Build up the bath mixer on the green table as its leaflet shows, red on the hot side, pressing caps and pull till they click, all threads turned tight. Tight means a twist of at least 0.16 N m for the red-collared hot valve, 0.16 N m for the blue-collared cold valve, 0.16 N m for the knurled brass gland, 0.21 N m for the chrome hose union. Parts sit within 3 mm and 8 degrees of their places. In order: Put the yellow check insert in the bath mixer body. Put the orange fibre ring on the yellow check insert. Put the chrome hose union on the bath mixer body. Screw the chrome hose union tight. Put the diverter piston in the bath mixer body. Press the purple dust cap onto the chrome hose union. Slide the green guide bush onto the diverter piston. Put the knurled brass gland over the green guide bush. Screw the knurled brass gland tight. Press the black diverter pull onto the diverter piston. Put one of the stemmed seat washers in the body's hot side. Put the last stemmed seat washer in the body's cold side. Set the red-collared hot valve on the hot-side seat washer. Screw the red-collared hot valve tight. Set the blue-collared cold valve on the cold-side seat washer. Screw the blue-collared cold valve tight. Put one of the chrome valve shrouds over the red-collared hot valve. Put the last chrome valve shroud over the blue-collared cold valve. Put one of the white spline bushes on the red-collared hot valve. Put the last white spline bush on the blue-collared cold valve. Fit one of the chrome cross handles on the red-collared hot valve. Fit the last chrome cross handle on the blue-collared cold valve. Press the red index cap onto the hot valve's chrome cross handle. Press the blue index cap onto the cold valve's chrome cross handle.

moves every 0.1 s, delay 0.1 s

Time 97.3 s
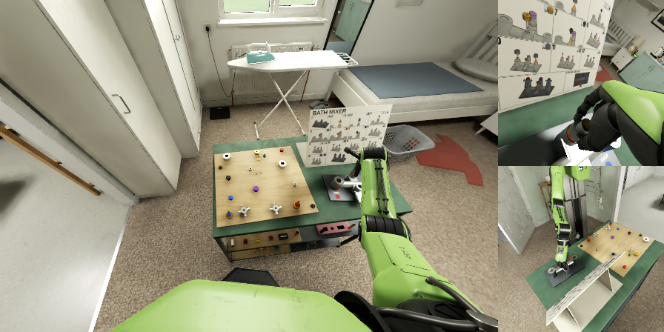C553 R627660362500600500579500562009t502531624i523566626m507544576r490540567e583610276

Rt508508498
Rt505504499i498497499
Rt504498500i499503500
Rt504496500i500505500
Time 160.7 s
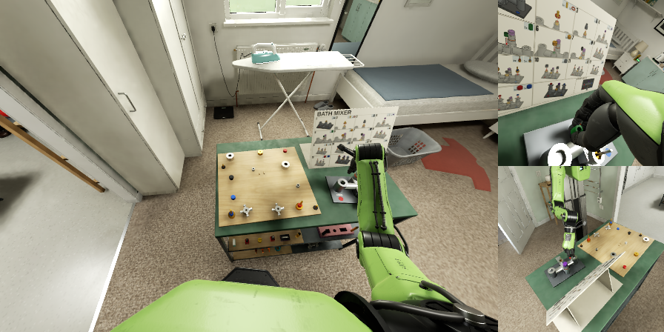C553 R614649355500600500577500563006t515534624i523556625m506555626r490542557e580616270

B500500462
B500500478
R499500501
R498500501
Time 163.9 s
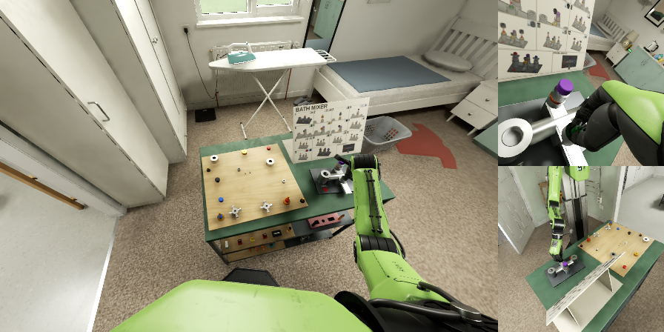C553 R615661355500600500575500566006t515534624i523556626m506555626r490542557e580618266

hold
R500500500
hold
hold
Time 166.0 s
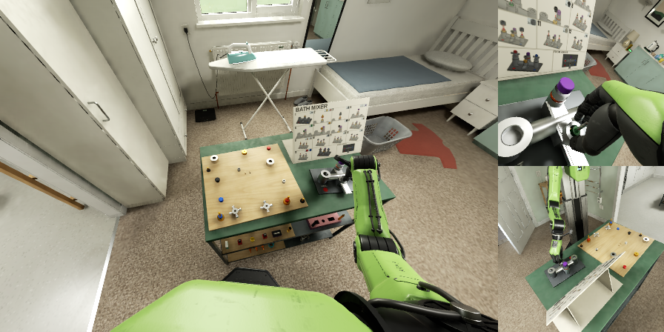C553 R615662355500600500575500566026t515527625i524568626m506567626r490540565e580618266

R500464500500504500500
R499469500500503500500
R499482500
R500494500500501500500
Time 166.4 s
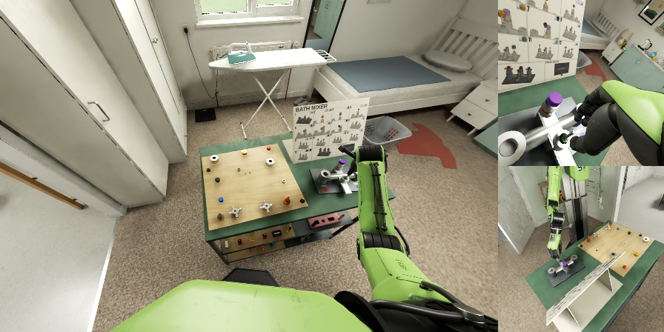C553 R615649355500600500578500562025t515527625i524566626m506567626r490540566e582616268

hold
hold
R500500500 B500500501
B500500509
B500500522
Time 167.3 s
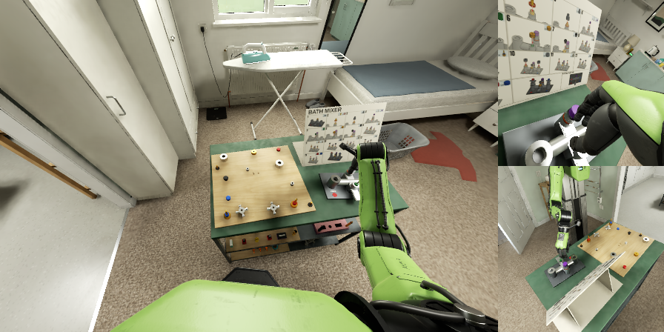C553 R615648355500600500579500561025t515527625i524566626m506567626r490540566e582616268

B500500575
R499500501 B500500579
B500500579
B500500576
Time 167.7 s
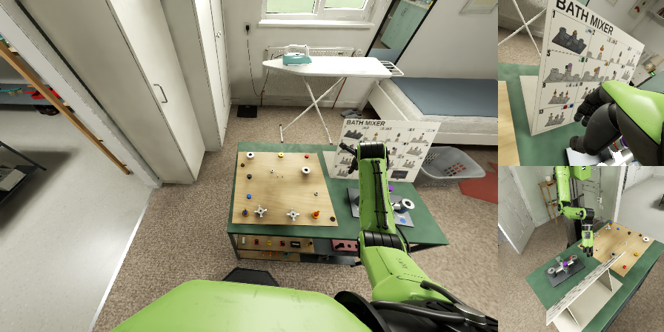C553 R614648355500600500579500561025t515527625i524566626m506567626r490540566e580616271

R500500499 B500500571
R500500499500500500500 B500500564
B500500553
R500500500 B500500541
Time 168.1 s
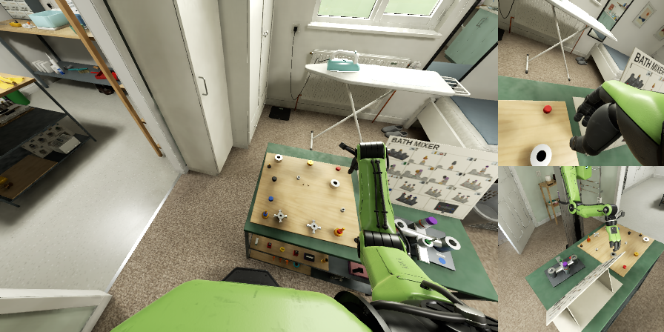C553 R615648355500600500579500561025t515527625i524566626m506567626r490540566e582616268

R501500499 B500500527
B500500513
R501500499500500500500
hold
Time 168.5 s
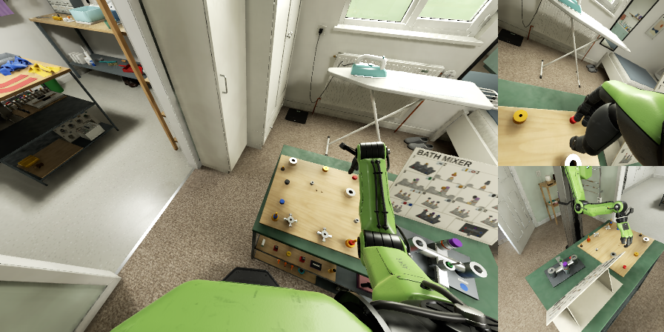C553 R615648355500600500579500561025t515527625i524566626m506567626r490540566e582616268

hold
hold
hold
Rt500499500i500501500m500499499
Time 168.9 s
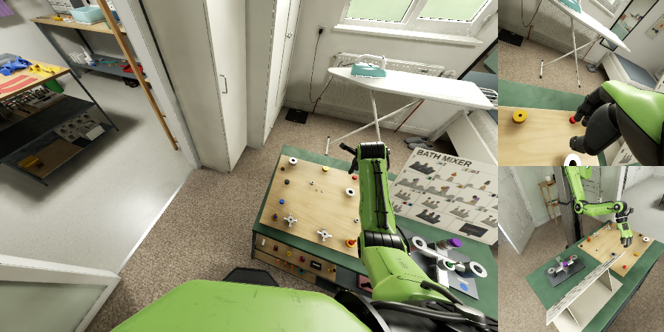C553 R615648355500600500579500561025t515527625i524566626m506567626r490540566e582616268

Rt500493501i499509502m500493495
Rt500480502i497523502m499482481
Rt500469500i495530500m499479465
Rt500469498i495529497m500486461
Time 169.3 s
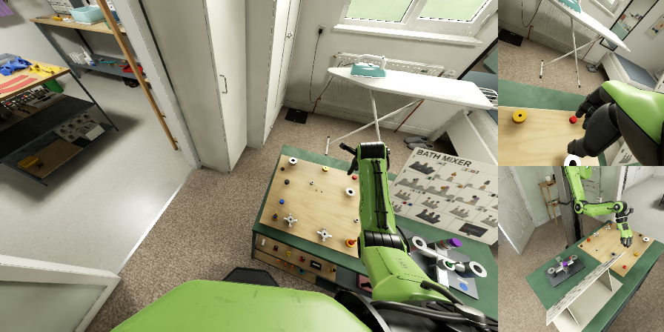C553 R615648355500600500579500561038t515515626i522582628m505554613r490540566e582616268

Rt500479497i494518496m501495470
Rm501499485
Rm501499493
hold
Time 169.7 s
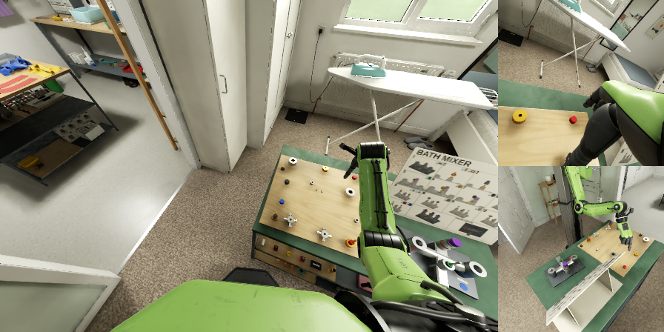C553 R615648355500600500579500561071t515489623i515605624m506544576r490540566e582616268

hold
hold
R495509510501497501500t501508501i500491502
R489519520502494502500t501516501i500483502
R484528528503493503500t500515501i500484501
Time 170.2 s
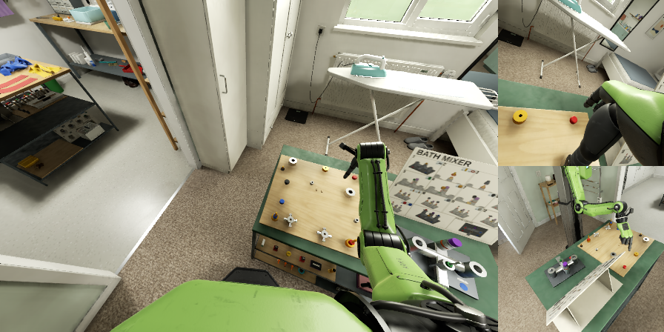C553 R614650358499600501577500564064t515493624i515601625m506543574r490540566e580616271

R482530532504492503500t500512500i500489500
R482531533504493503500t500513500i500489500
R482529532504493503500t500514500i500488500
R485525528504495503500t500502500i500499500
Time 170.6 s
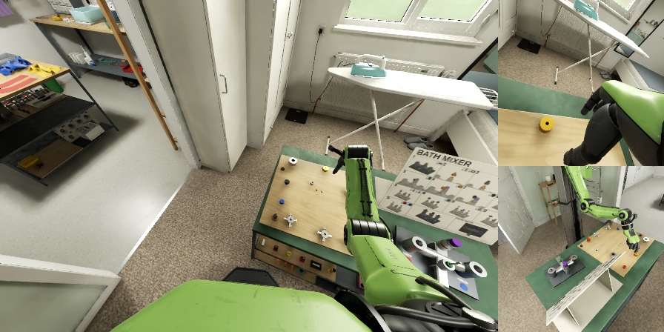C553 R607662370494600505570501571038t515510624i515583626m506543574r490540566e573613280

R488520522503496502500t500510499i500491499m500500499r500500499
R493512512502498501500t500501500i500496500m499500500r500500501
R497504504t500503500
Rt500504500i500494500r500500501
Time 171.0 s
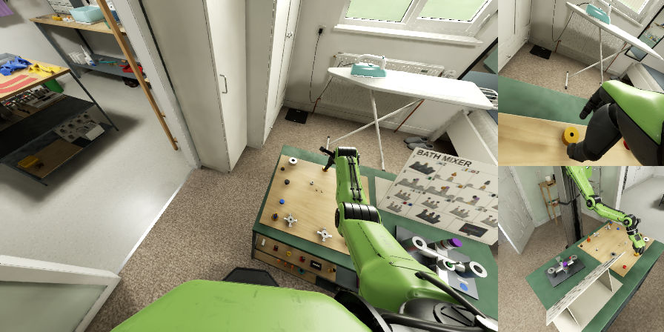C553 R603669378491599507567500575026t515518624i515575625m506543574r490540565e570610285

R500499500t501517497i502483497m501500497r500500497
R500502500t500501500i500501500m501500500r500500499
R500509501500500500500r500500501
R500516500500499500500r500500502
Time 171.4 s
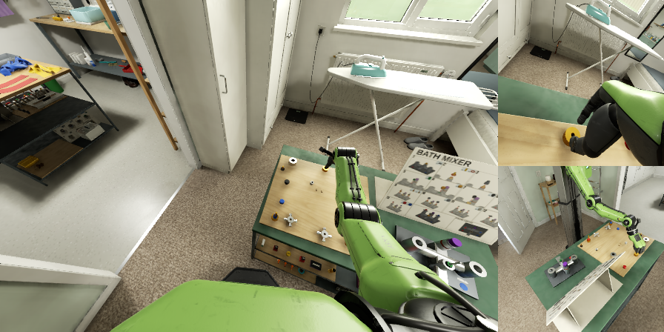C553 R603670378491599508567500575011t516528623i516565624m506543572r490540564e570610286

R500518500
R500517500500499500500
R500510500500499500500t500499500
hold
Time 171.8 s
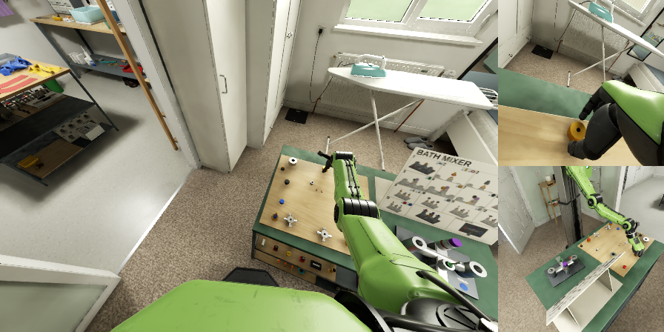C553 R602676378491599508566500576025t515519624i515575625m507543574r490540566e570607288

hold
hold
Rt500505500i500495500
hold
Rt500505500i500495500
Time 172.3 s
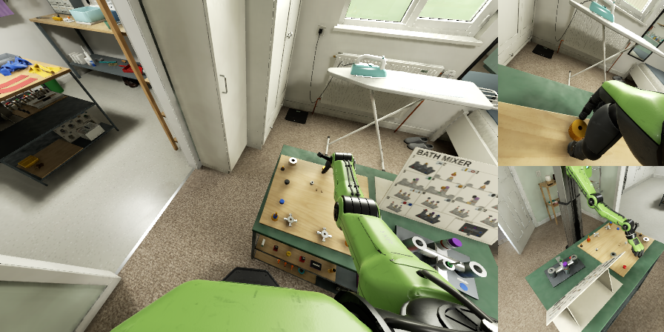C553 R603677378491599508565500576024t515519624i515574626m507543574r490540566e570607289

Rt500504500i500495500
Rt500504500i500495500
Rt500504500i500495500
Rt500504500i500494500
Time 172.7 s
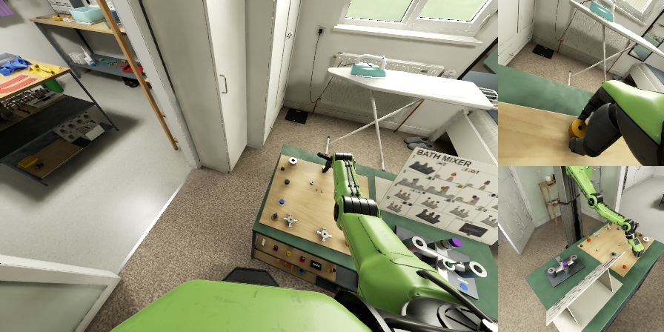C553 R603677378491599508565500576015t515525624i515568626m507543574r490540566e570607289

Rt500501499i500497499
Rt500506499i501493498m500500499r500500498
Rt501510497i502489496m500500497r500500497
Rt501512497
Rt501513497i501489497m500500497r500500497
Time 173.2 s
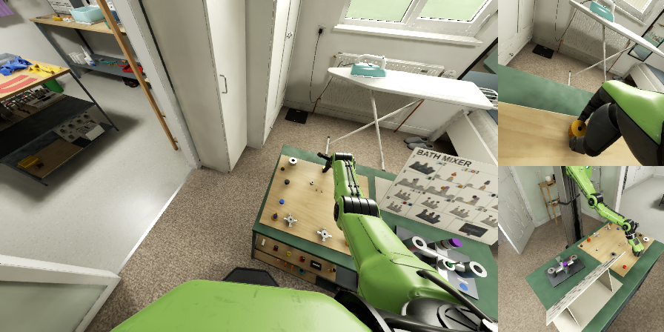C553 R603677378491599508565500576013t515526624i516565625m507543573r490540565e570607289

Rt501512497m500500497r500500497
Rm500500497
Rm500500497r500500497
hold
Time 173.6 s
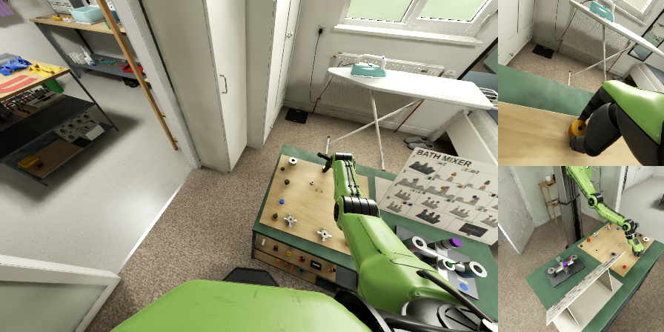C553 R603677378491599508565500576012t515527624i515565625m507543569r490540561e570607289

Rm500500497r500501497
R499499501
Rm500500497r500501498
hold
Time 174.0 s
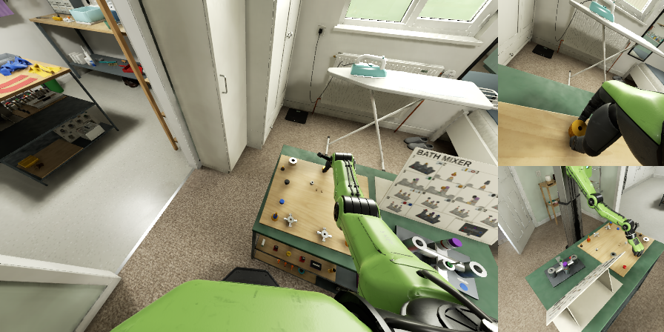C553 R602677378491599508565500576012t515527624i515565625m507544566r490541558e570607289

Rm500501498r500501499
hold
R500497500
R501484500500501500500
R502470497500503500500
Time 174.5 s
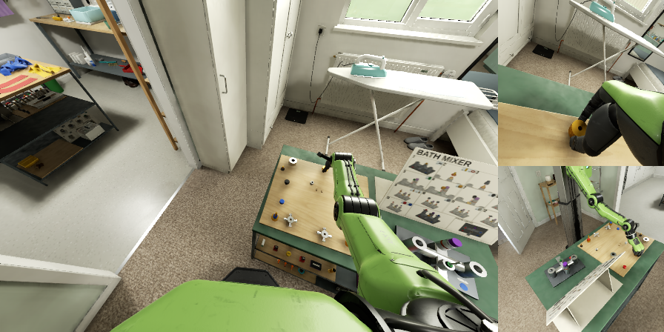C553 R602677378491599508565500576013t515527624i515565625m507544563r490542557e569607289

R505461487500506500500
R508459476500509500500
R512461467500512500500
R514465464500513500500
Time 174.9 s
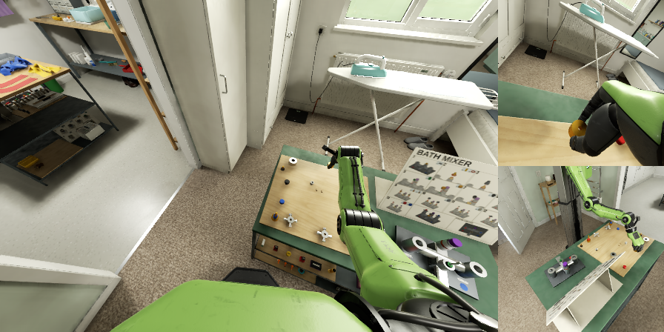C553 R605663373492599509571500570013t515527624i515565625m507544563r490542557e572613280

R513472467500513500500
R510478474499511500500
R505487486499507501500
hold
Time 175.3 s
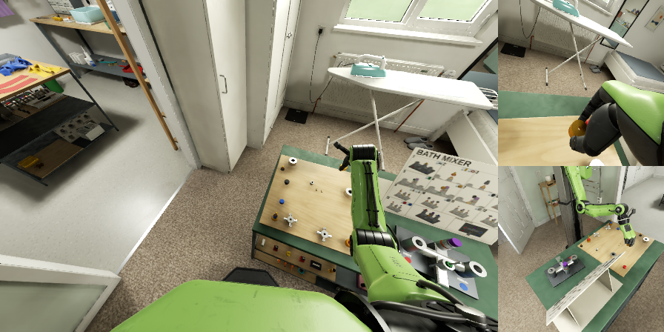C553 R609650360493599511582500557013t515527624i515565625m507544563r490542557e579617269

R500499500
R500500500
hold
B500500494
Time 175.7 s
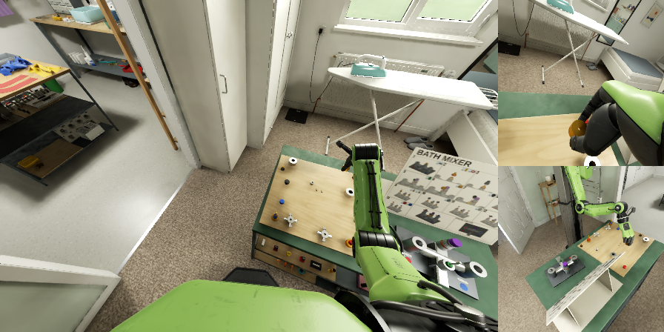C553 R610649359493599510584500555013t515527624i515565625m507544563r490542557e579617268

B500500482
B500500466
R501499499 B500500453
R502499498 B500500442
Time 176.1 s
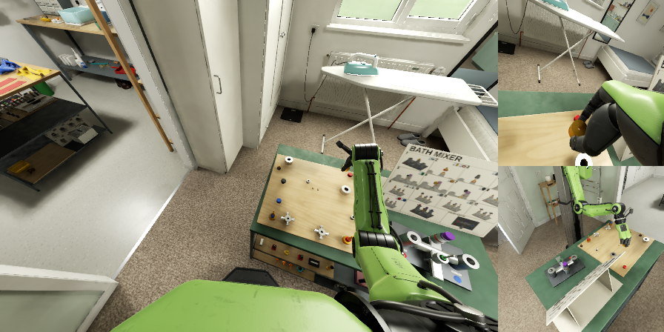C554 R610649359493599510584500555013t515527624i515565625m507544563r490542557e580617268

B500500433
R500500499500500500500t500511497r500501499 B500500426
R500500500 B500500422
B500500420
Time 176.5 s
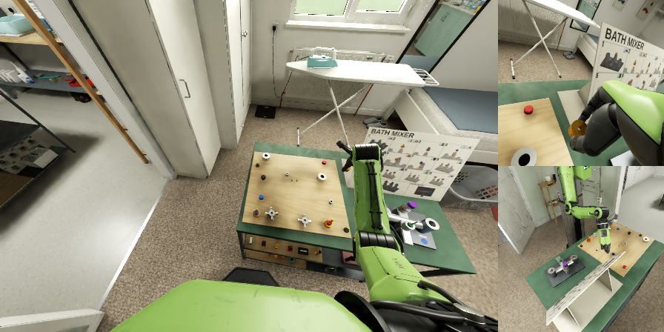C553 R610649359493599510584500555013t515527624i515565625m507544563r490543556e580617268

B500500421
B500500425
B500500432
B500500441
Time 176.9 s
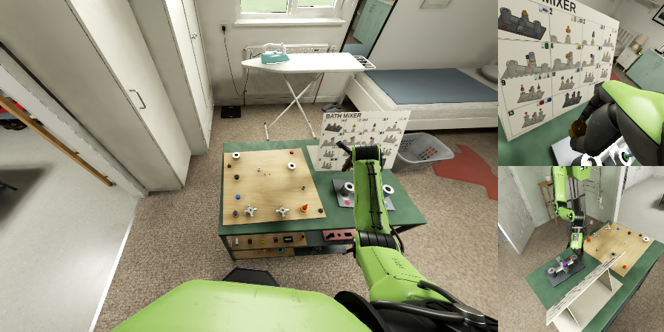C553 R610650359493599510584500555012t514527624i515565625m507544563r490543556e579617269

B500500451
R499499500 B500500463
B500500477
R499499501
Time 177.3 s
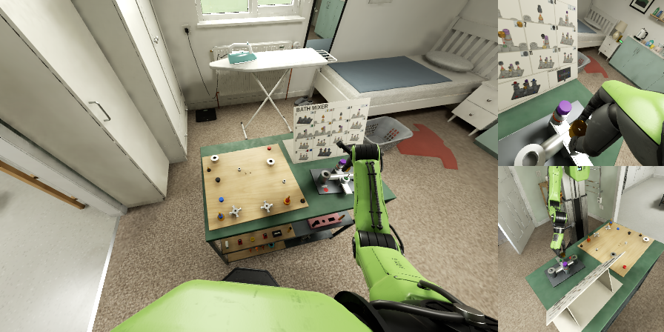C553 R610649359493599510584500555012t514527624i515565625m507544563r490543556e579617269

R499499501
hold
R499500500
hold
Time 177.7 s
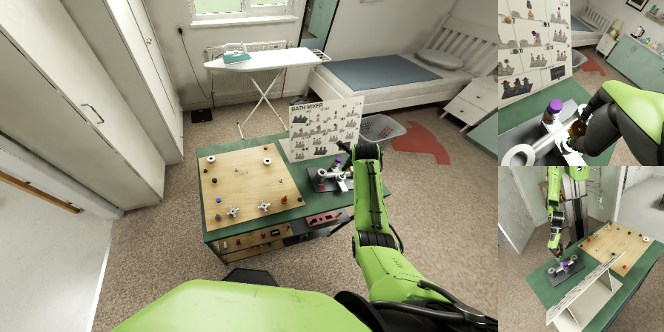C553 R610649359493599510584500555012t514527624i515565625m507544563r490543556e579617269

hold
hold
R501500499
R503501498500501500500
R504502497
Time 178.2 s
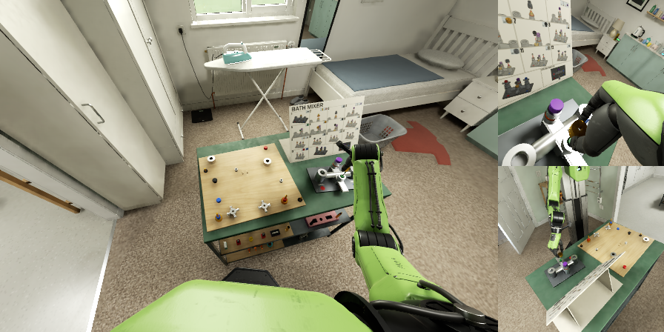C553 R610649359493599510584500555012t514527624i515565625m507544563r490543556e579617269

R504502496500502500500
R503503497
R502504499500500500500
R500506500
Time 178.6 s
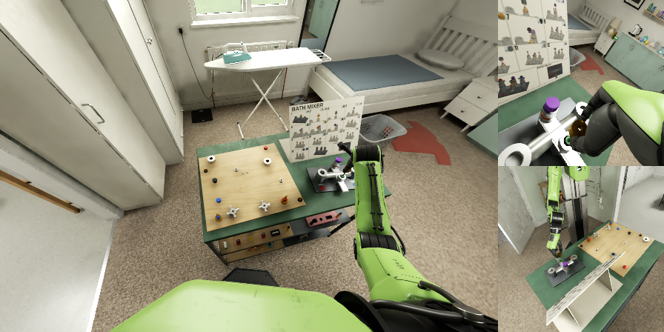C553 R611650358493599510585500553012t514527624i515565625m507544563r490543556e580617268

R500506500500499500500
R500506499
R500505499
R499505500500499500500
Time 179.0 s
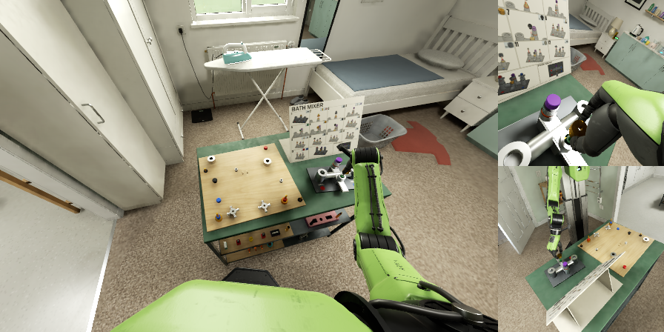C553 R612653358493599510584500554012t514527624i515565625m507544563r490543556e580618267

R499506500
R500506500
R500506500500499500500
R500505500
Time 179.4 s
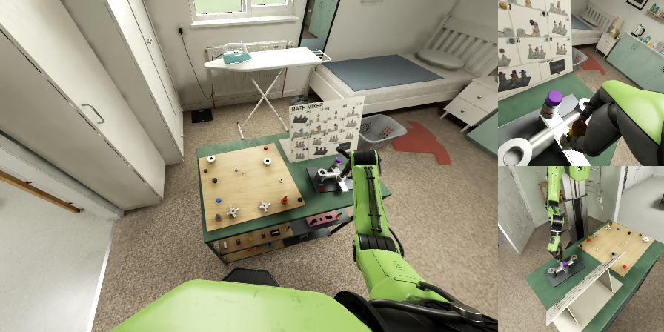C553 R612656358493599510584500555012t514527624i515565625m507544563r490543556e579618267

R499506500
R500506500
R500506500500499500500
R500505500
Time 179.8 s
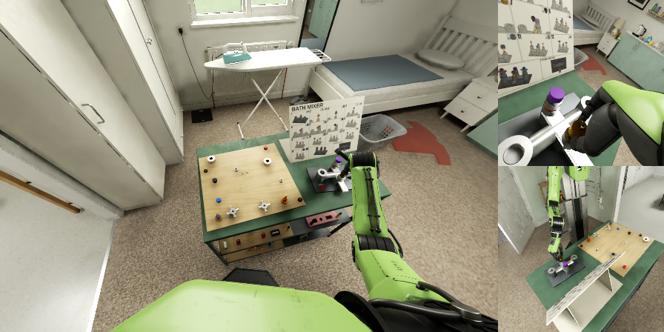C553 R612658358493599510583500555012t514527624i515565625m507544563r490543556e579619267

R499505500
R499505500
R499505500501499500500
R500503500
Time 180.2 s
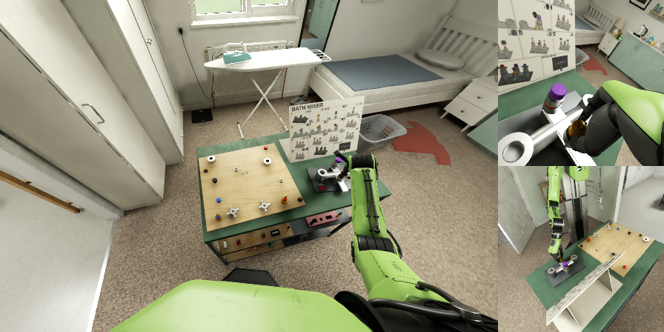C553 R612660358493599510583501556012t514527624i515565625m507544563r490543556e579619266

R500500500500500500500
hold
R499499500
hold
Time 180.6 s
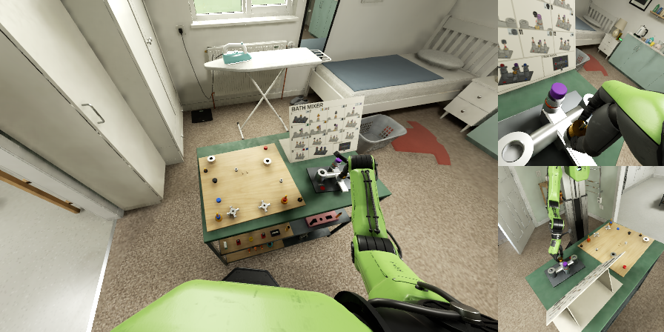C553 R612661358493599510582500557012t514528624i515566625m507544563r490543556e579619266

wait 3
Rt502511498i502487497
Ri502486496
hold
hold
Rt501512497i502488497m500500501
Rt500500499i500500499m500500502r500500502
Rt500495500i500505500m500500503r500499502
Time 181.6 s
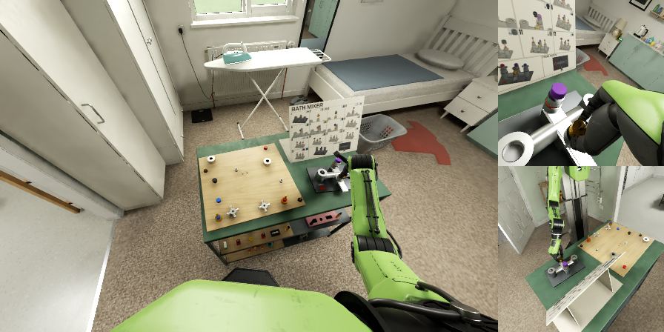C553 R612661358493599510582500557012t514528624i515566625m507544563r490543556e578619266

Rt496496500i504504500r500499503
Rt489499500i510500500m500500502
Rt485505500i515495500m500500502r500500502
Rt486508500i514492500
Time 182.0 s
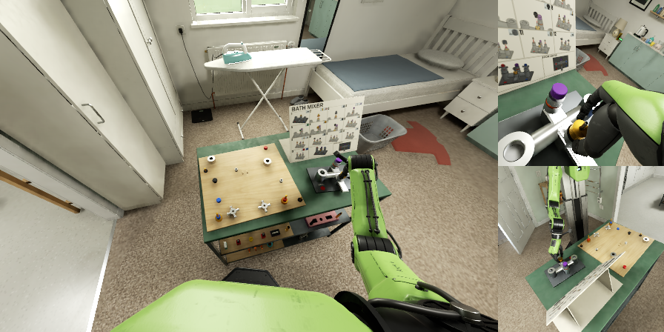C553 R612661358493599510582500557017t507525624i522569625m507544566r490542559e579619266

Rt494509500i506492500m500500502r500500501
Rt504511500i498489499r500500501
Rt510514499i492486497
Rt513509500
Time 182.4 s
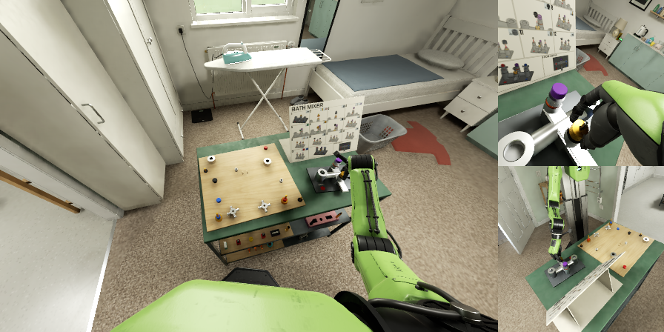C553 R612661358493599510582500557003t499534624i530559625m507544569r490542560e578619266

Ri494491496m500500501r500500501
Rt512509499
Rt512510498i494491496
Rt512510497i493491496
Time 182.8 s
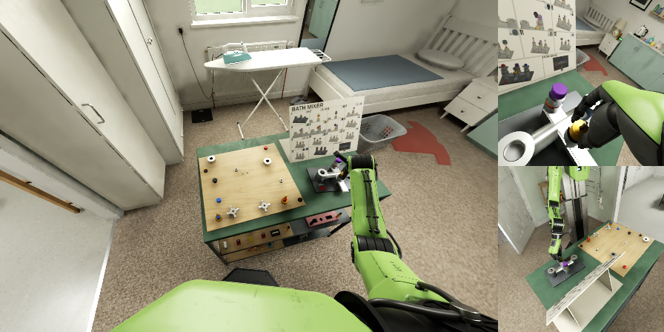C553 R612661358493599510582500557005t503532625i527561626m507544569r490542561e579619266

Rt513511496i493490496
Rt513512496i494489496
Ri495488496
Rt510515496i496487496
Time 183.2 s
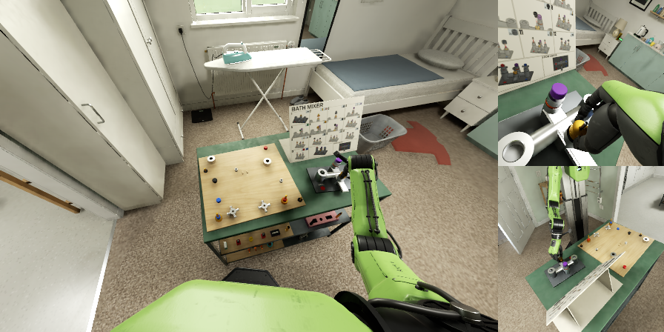C553 R612661358493599510582500557011t510528625i520565626m507544570r490542561e578619266

Rt503500499i496501500
Rt501498499i498503500
Rt500496499i500505500
Rt498497500i502503500
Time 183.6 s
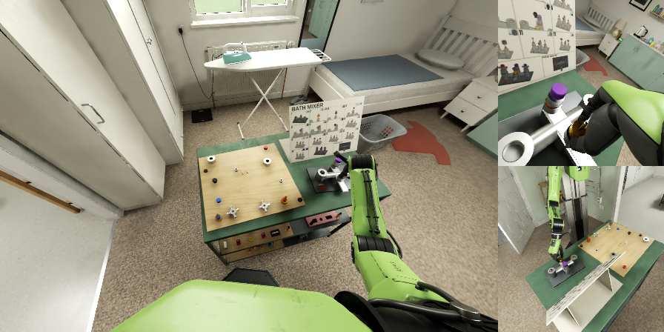C553 R612661358493599510582500557015t514526624i515568626m507544570r490542561e579619266

Rt492499500i508501500
R500500500t486504500i513497500
Rt484508500i514493500
R500500500t490509500i509492500
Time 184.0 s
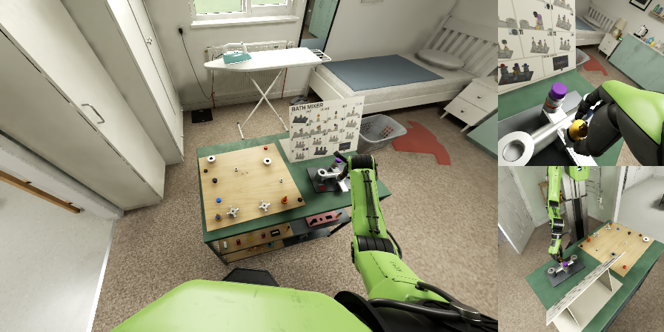C553 R612661358493599510582500557014t501527625i528567626m507544570r490542561e579619266

Rt500510499i501490498
Rt509513499i495487497
Rt511513498i492486496
Rt512508499i494490497
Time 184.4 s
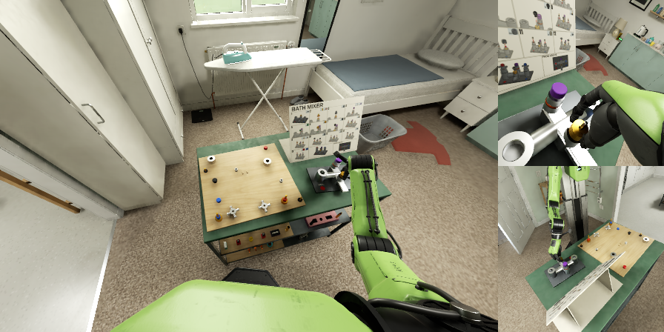C553 R612661358493599510582500557002t499535624i530559625m507544570r490542561e578619266

Rt512508499
Rt513508499i494491496
Rt513509498i493491496
Rt513510497i492491496
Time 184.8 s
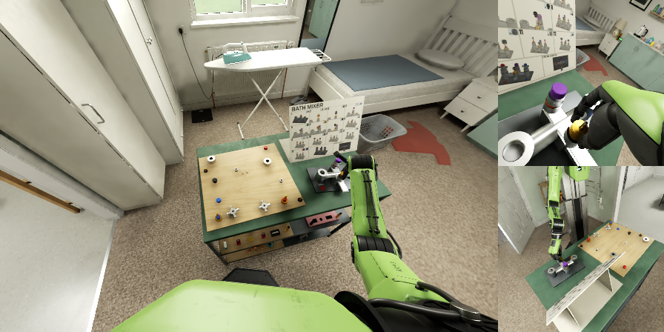C553 R612661358493599510582500557006t503532625i527561626m507544570r490542561e578619266

Rt513512496i493489496
Rt512513496i494488496
Rt511515496
Ri498487496
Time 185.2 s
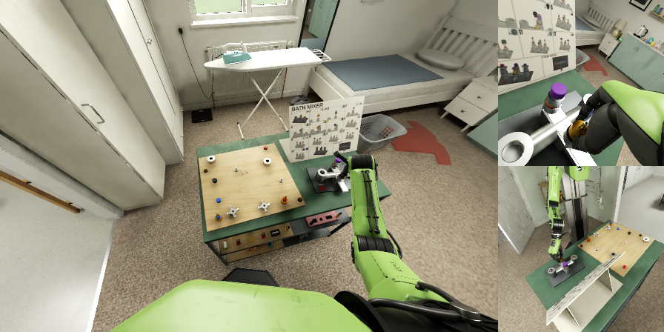C553 R612661358493599510582500557012t512528625i518565626m507544570r490542561e578619266

Rt502500499i498502500
Rt500496499i499505500
Rt499496499i500505500
Rt494498500i505503500
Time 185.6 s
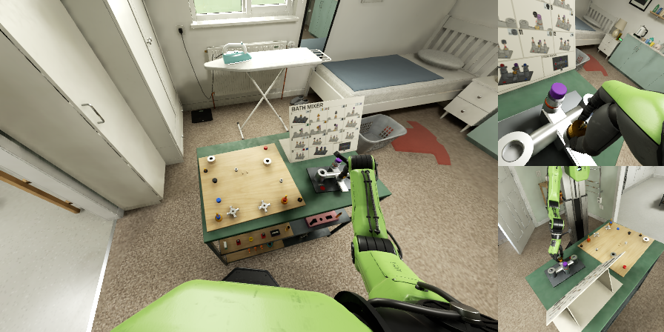C553 R612661358493599510582500557017t514525624i515569626m507544570r490542561e579619266

Rt488502500i511498500
Rt485506500i515494500
Rt487508500i512492500
Rt495509500i504491499
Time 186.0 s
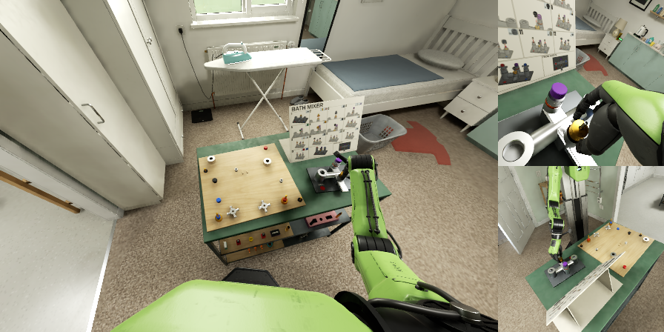C553 R612661358493599510582500557013t501527625i529567626m507544570r490542561e579619266

Rt505512499i497489497
Rt511515498i492486496
Rt513509499i494490497
Ri494491497
